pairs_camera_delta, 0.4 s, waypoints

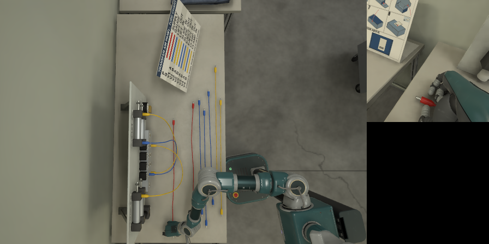R -59 632 1272, 2 47 88, -100 5 0, 12, tips 17 28 106, 18 66 108, 7 44 74, -10 40 66, -22 39 60. Camera 1320, 0 -7 -100

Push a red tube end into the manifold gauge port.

position x=+0 y=+1 z=+10 rotation rx=+0.0 ry=-0.1 rz=+0.7 grip=+1 thumb thumb_x=+0 thumb_y=+0 thumb_z=+0 index index_x=+0 index_y=+0 index_z=+0 middle middle_x=+0 middle_y=+0 middle_z=-1 ring ring_x=+0 ring_y=+0 ring_z=+0 little little_x=+0 little_y=+0 little_z=+0
